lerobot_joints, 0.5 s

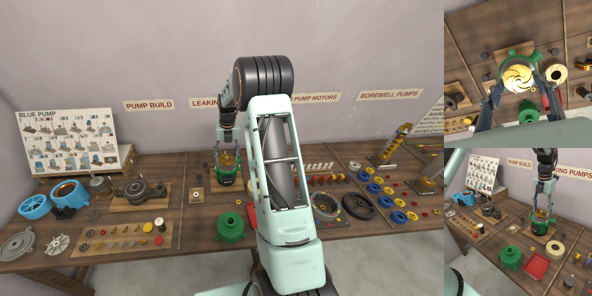R joints 2 43 0 85 0 52 4, 597 -19 181, 0 -1 -100, -10 -100 1, 74. Torso joints 435. Base. Camera 2 119 779, 73 -14 -66, -19 -98 0
{"j1.pos": 1.8, "j2.pos": 43.2, "j3.pos": 0.0, "j4.pos": 84.7, "j5.pos": -0.5, "j6.pos": 52.3, "j7.pos": 4.0, "grip.pos": 54, "t1.pos": 435.1, "forward.pos": 0.0, "left.pos": 0.0, "turn_left.pos": 0.0}

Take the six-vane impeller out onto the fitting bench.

{"j1.pos": 0.9, "j2.pos": 36.7, "j3.pos": 0.1, "j4.pos": 89.4, "j5.pos": -0.4, "j6.pos": 54.0, "j7.pos": 5.0, "grip.pos": 46, "t1.pos": 435.1, "forward.pos": -0.1, "left.pos": 0.0, "turn_left.pos": 0.0}
